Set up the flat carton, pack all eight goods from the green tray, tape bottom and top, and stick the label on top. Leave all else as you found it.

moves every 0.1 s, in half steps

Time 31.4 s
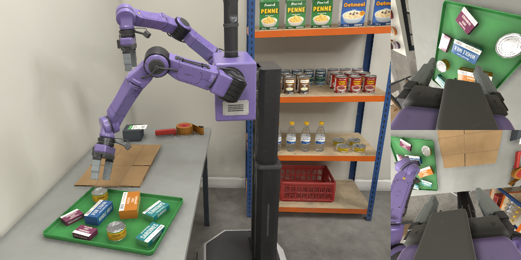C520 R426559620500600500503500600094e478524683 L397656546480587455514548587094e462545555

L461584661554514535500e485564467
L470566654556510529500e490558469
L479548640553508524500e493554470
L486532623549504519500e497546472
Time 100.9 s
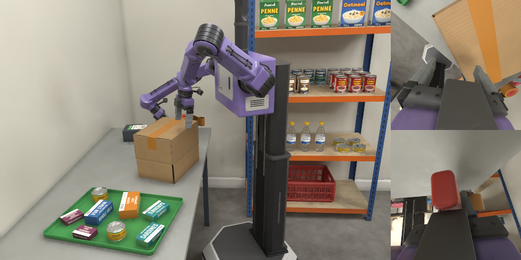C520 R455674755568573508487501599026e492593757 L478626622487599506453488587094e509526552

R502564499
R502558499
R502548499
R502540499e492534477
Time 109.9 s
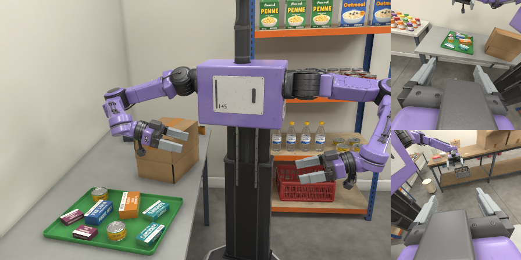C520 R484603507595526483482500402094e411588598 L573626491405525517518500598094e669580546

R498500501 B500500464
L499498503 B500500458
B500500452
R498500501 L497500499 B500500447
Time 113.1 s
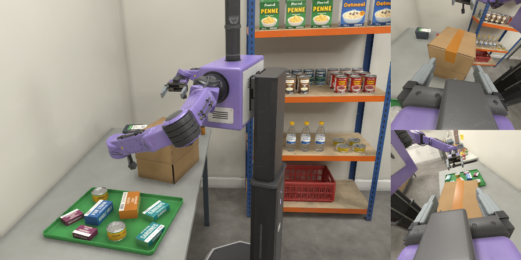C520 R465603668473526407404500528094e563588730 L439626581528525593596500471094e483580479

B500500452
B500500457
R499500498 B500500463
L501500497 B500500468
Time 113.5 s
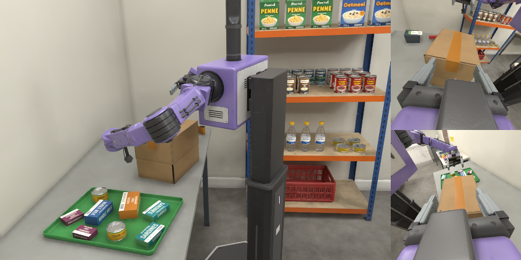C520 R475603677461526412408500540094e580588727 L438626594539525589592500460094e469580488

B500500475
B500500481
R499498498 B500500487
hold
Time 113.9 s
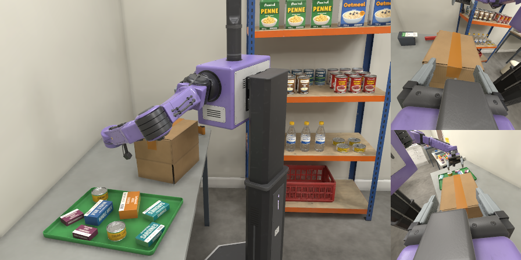C520 R480603681456526414411500545094e587588724 L438626601544525586589500455094e463580493

hold
R499500498
hold
hold
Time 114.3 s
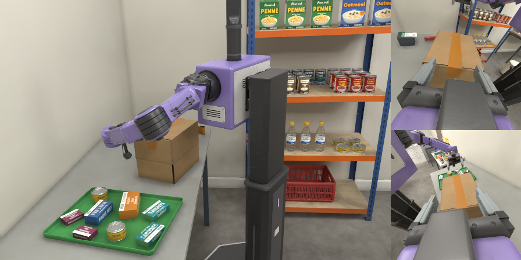C520 R480603681456526414411500546094e588588724 L438626601544525586589500454094e462580493

hold
R497536506 L496522497499494503500
R495572512500498500500 L494544497500488504500
R491604514500496500500 L493564495498486505500
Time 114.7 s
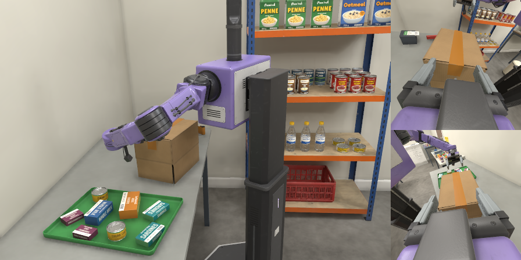C520 R479610682457526414411500545094e587589724 L438630600540526588591502458094e463580493

R490610512 L494566497497488504500
R492612506e477546490 L498566496
R493612499500498500500 L502566499500496500500
R494610494 L507566501500500500500
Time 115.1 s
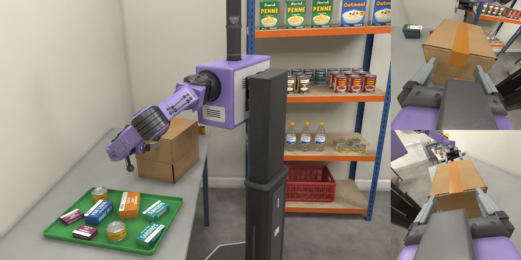C520 R478629683458525413410500543094e583597723 L437642600536527589592502462094e460580494

R494610489500498500500 L508566502501502497500
R495610487 L509564504499504498500
R494610485e474550480 L511566503499504498500
R496610484e472552477 L511566503499504498500
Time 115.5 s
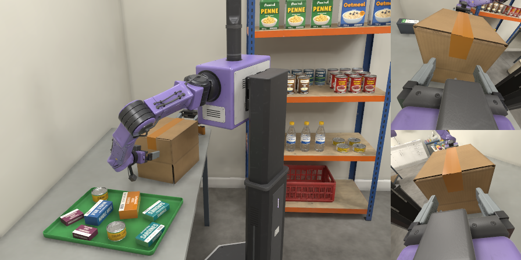C520 R477648681459525412409500542094e578605720 L439653601539526588592501460094e449578501

R495602482502498499500e471550475 L511564503499504498500
R490572473 L514544518499504498500
R486538465 L517524532
R485510463 L517506536
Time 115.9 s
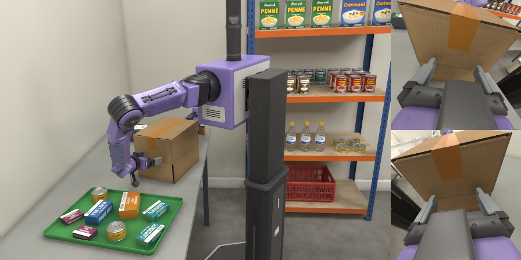C520 R475660676460526412409500541094e573612716 L441660604541526588591500458094e438576512

R488500468 L516500530
R491498478 L510498519
R493498488 L507498512
R497500490 L503498510
hold
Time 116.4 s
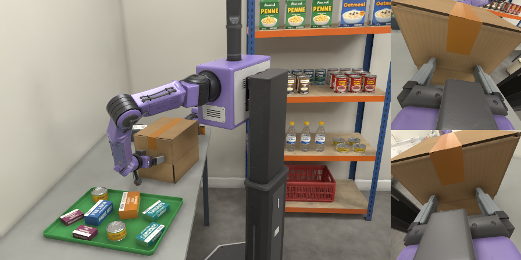C520 R473660673459526413409500542094e573612716 L443660606541526587591500458094e437576515

hold
R499482489494498489500 L503480510497498490500
R499464489490498481500 L503462510491500480500
R497450490485500472500 L501450511489500470500
R499452489483500468500 L501450511487500466500
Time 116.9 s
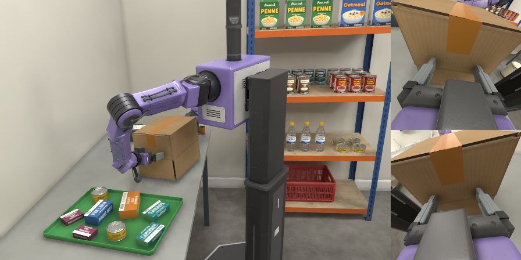C520 R473656674461526412410510543094e572610718 L443656607544526586590490458094e438574513

R499458489481500465500 L501458511485498463500
R498466492479500461500 L501466511483498459500
R498472492476500459500e483494502 L499472512484498457500
R496476493473502458500 L499476514485498454500
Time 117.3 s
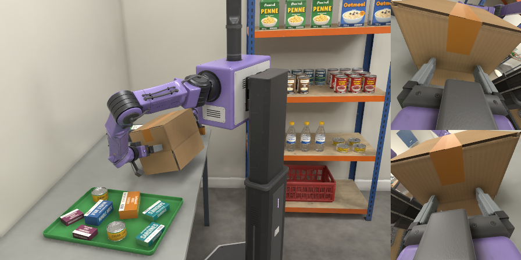C520 R473650674465523409415534541094e571607720 L442650607549523584585466459094e438572513

R498482492472504456500 L499482514484498452500
R498486492472504456500 L499486514483498450500
R498490492469506455500 L499490514482496449500
R498494492468506453500 L499494516481494447500
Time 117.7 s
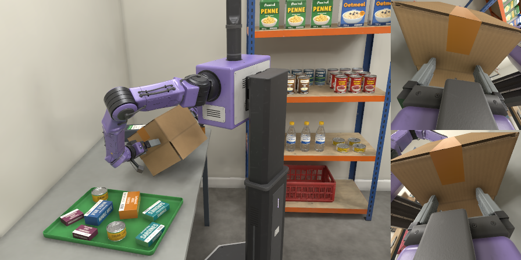C520 R473647674468517407429561536094e569606720 L442647608555516582571440464094e434571519

R498498492467508450500 L499500516480494445500
R498502492467510450500 L499504516479492443500
R498504492464512449500e502512495 L498506517478490441500
R498506492464514449500 L498508517478490441500
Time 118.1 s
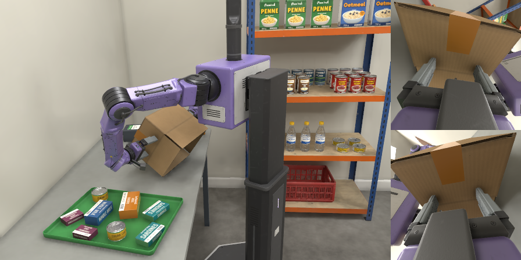C520 R473648675466509406449582527094e568606720 L441647610556508582551418473094e430572525

R498506492465516446500 L498508517475488441500
R498506492465516446500 L498508517474488442500e486510530
R498506492467518445500 L499508519472486443500e491504521
R498506492467518445500 L499510516470488443500
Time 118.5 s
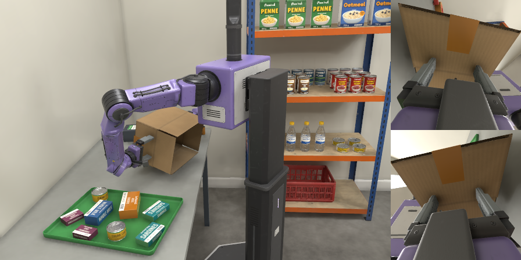C520 R473650675457502410484598510094e570607719 L440649611551500586517402490094e428575529

R499506494468518444500 L499508516468486444500
R499506494468518444500 L499508514467488443500
R498504496470520443500 L497508515466486444500
R498504496472520443500 L497508515464488444500
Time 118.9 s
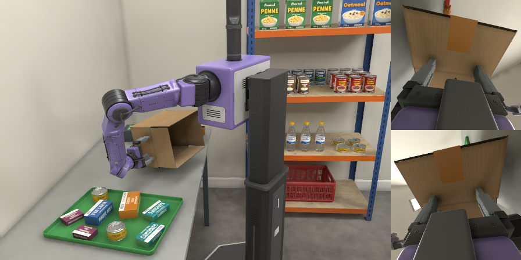C520 R474651676447502415517598491094e573605720 L439651613545500589483402509094e428575530

R496504497472518443500e521484505 L497508515463488447500
R498504496472516443500 L499508514461490448500
R495504496475516443500 L498508513460492451500
R495504496475516445500 L499506514461492453500
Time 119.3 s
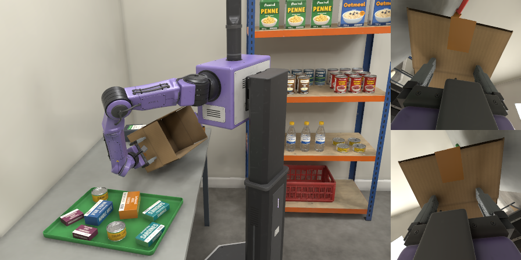C520 R474653677440508420547584474094e577602722 L437652614540507592453416527094e428573530

R495504496475514445500 L500506513461494453500
R495504496476512447500 L500506513462496454500
R495506496476510447500 L500508513463498456500
R495510496476508450500 L500512513466498457500e488478541
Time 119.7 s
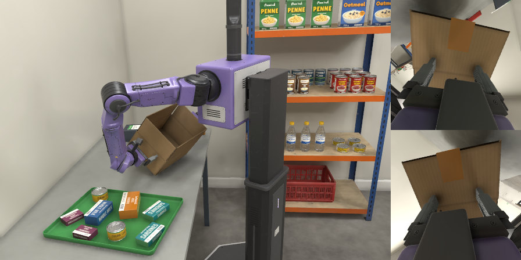C520 R474654678439517423568561459094e577597723 L436654615540516590432439540094e427569533

R495514496477506451500 L502518512466500457500
R495518496476506454500 L502522512467502459500
R494524494478504458500 L502526512470502461500
R494530494478504459500 L503532510471502463500
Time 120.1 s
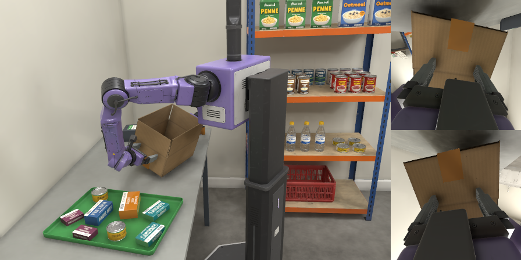C520 R475658678442523422580534451094e574595725 L436657616544523587420466549094e425567540

R494536494480504463500 L503538510475502466500
R494540492480504466500 L503542510476502467500
R494542494480502467500e466522491 L503542510479502468500
R494538492482502471500 L505540509482502471500
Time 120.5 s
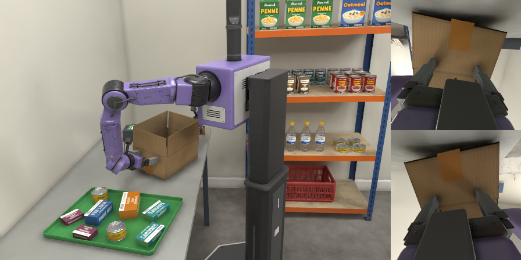C520 R475664678447526420584510447094e569596724 L435664616549526583416490553094e423571546

R494526492487502480500 L506528508487502480500
R495514491
hold
hold
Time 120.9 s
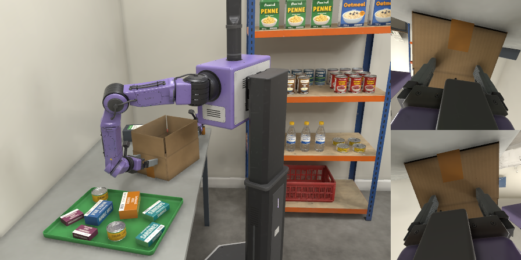C520 R475668678449526418585500447094e566598723 L435667617551526582415500553094e423574549

R508492516501500502500 L491494482499504503500
R520478542506498506500 L474484459501506506500
R516450564514490522500 L453464450507516521500
R501424565525480539500 L447446456515528537500
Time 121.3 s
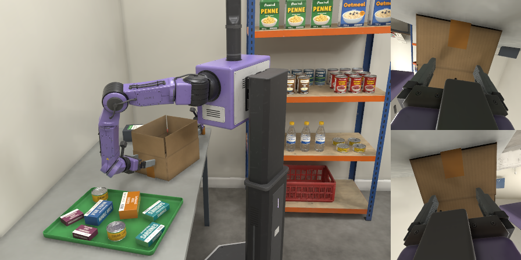C520 R477665684449526418585504448094e569596724 L431665612553527581417496556094e423572547

R482408559533470553500 L448436471521538552500
R473404555537466557460 L449434481524544558460
R469404553538466559460e488472507 L455434488524544558460e507440505
R470402550536466560460e485476506 L463430495525546557460e507438510
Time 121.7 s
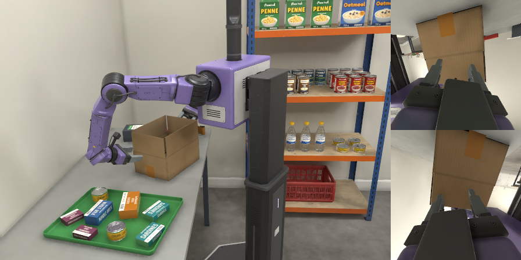C520 R473649694456528415586541469054e568590726 L423654608561535571438464570054e424562545

R471402547536466560460 L479426500525546555460
R471404547536466560460 L495420507525550552460
R470408545536468560479 L516416517524552550460
R469414544536468560500 L532410526525554548500
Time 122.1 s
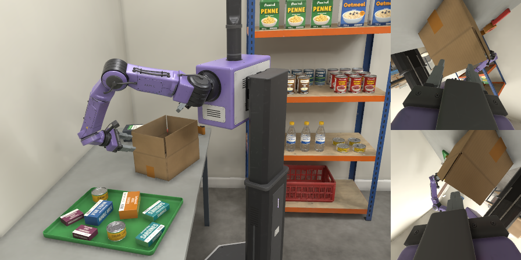C520 R468632702462533413568573498000e564585727 L420641608567546559475439575046e427550546

R470420536538468559500 L555404536526556545460
R471428531538470559500 L570400547525556543485
R472436519538470559500e481486499 L577404556522558542500
R473446512536472560500 L573412565521558543500
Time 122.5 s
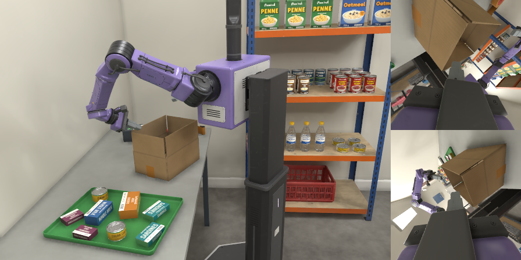C520 R463619708465540415537589527000e560581727 L431625616570557544518427566000e433535548

R475462500537472562500 L557426578519558544500
R475476486537474562500 L541442589518556547500
R477492469539474561500 L521466591519552549500
R479506452539476561500 L510486583522550550500
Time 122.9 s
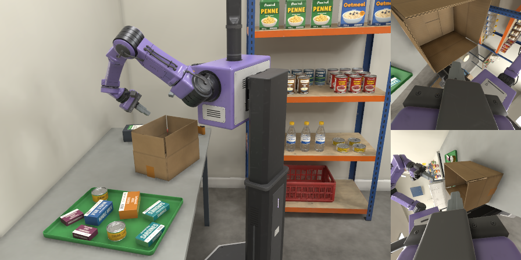C520 R459614706463546419498587550000e559580727 L439614630564572528557431545000e440525557

R490516433543472559500e519514501 L502504569528548549500
R498522415543470556500e521520500 L499516555532548548500
R507524399547464550500 L501524540537550544500
R516528385549462542500 L501528531539550543500
